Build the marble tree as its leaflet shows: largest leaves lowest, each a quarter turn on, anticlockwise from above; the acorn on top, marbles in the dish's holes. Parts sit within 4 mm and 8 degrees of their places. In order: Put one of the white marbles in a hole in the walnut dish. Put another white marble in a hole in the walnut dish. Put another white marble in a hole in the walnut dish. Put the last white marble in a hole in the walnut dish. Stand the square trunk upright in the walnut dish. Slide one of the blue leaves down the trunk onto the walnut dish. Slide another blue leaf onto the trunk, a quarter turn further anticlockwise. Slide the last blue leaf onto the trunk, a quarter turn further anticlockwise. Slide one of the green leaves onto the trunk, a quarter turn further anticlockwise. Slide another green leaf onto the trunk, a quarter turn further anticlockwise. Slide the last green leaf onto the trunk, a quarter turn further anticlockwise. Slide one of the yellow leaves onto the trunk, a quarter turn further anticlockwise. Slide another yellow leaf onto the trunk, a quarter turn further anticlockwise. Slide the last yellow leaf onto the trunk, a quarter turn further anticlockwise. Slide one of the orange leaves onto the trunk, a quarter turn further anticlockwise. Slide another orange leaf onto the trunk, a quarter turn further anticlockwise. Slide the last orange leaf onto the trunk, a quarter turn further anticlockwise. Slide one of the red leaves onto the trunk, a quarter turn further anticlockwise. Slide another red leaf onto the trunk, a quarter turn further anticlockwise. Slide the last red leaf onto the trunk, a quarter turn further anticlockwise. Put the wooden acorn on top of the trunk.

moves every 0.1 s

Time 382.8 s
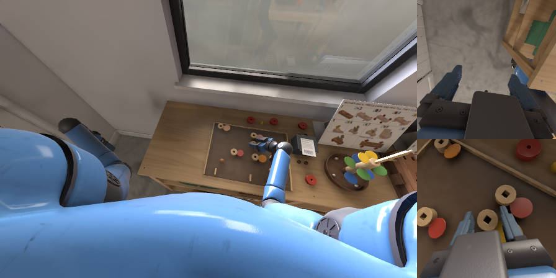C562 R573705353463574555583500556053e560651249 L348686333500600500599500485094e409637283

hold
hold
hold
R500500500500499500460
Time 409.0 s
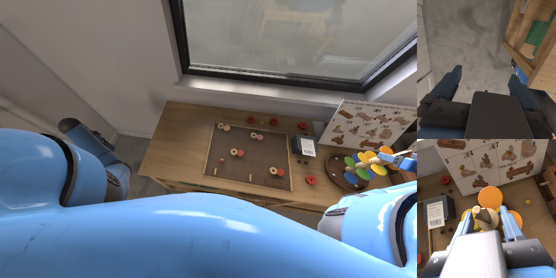C562 R706651306519574564596500472053e619623251 L348686333500600500599500485094e409637283

hold
R500497498
R499491494
R496486489
R493484485
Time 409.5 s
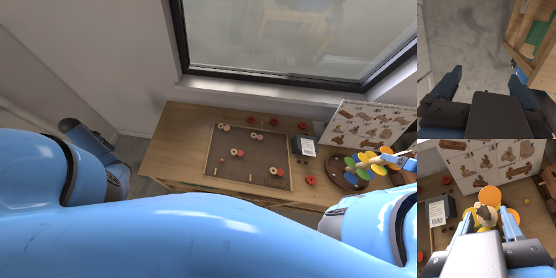C562 R705648304519574564596500472053e618624250 L348686333500600500599500485094e409637283

R482484485499497500500
R465486487499493500500
R449491494499490500500
R439498505499487501500
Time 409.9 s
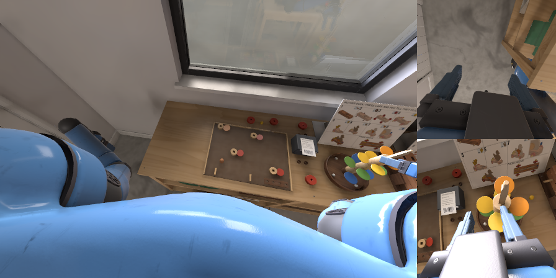C562 R691642299514575565598499480053e611631247 L348686334500600500599500485094e409637284

R435504516500486501500
R435509522500486501500
R437511525500486501500
R439512527500486501500
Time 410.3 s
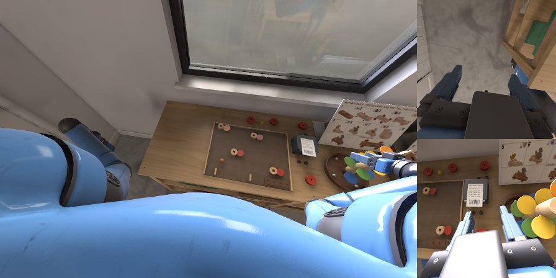C562 R663645307500575566600500500053e597640249 L348686333500600500599500485094e409637283

R439513529500486500500
R439513530500486500500
R441514530500486501500
R441514531500487501500
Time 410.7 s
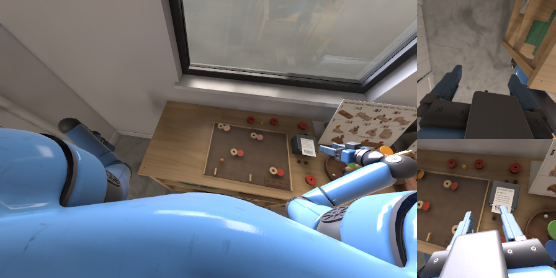C562 R637651320487576564598500520053e583646251 L348686333500600500599500485094e409637283

R442515532501487501500
R442515531501487501500
R443516531500488500500
R443516532500488500500
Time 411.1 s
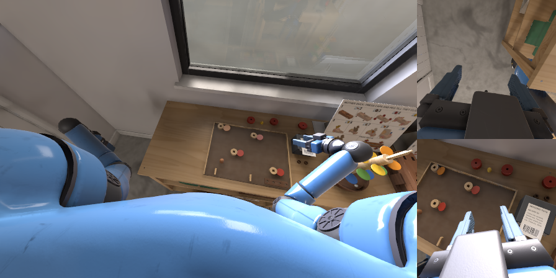C562 R612658334475576560592500538053e572649252 L348686333500600500599500485094e409637283

R444516533501488501500
R444517532501488501500
R444517532501488500500
R445517533501489500500
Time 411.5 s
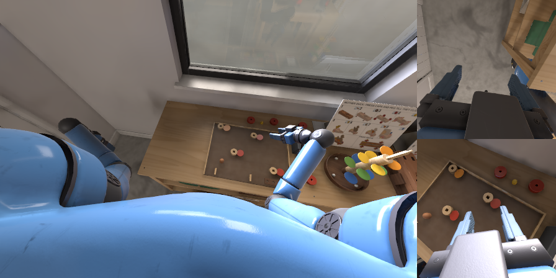C562 R587665348464575555584500554053e566649254 L348686333500600500599500485094e409637283

R445518533500489501500
R445518533500489501500
R445519533501489500500
R446520532501489500500
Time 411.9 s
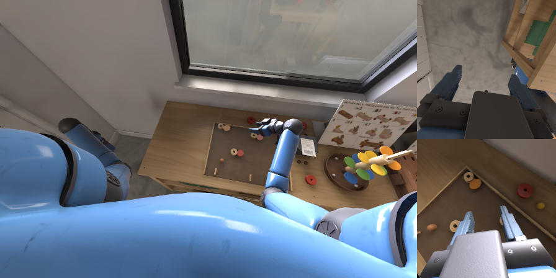C562 R563673362455575549574500567053e563648261 L348686333500600500599500485094e409637283

R446521531501489500500
R446521532501490500500
R447523532500490501500
R448525531500491501500
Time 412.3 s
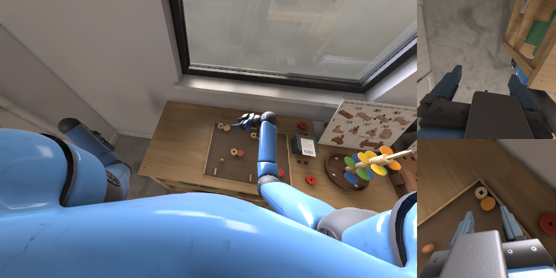C562 R540683376448575541562501578053e559644273 L348686333500600500599500485094e409637283

R451527527501492500500
R458529523501493500500
R469525517501495500500
R482518509
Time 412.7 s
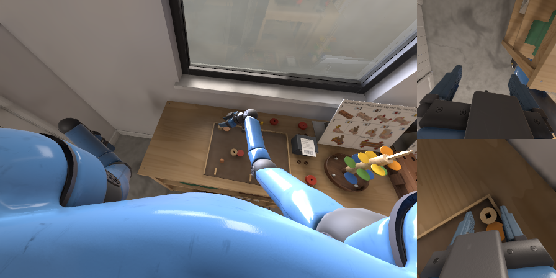C562 R521695386443574536553500585053e554636287 L348686333500600500599500485094e409637283

R492512504500499500500
hold
hold
hold
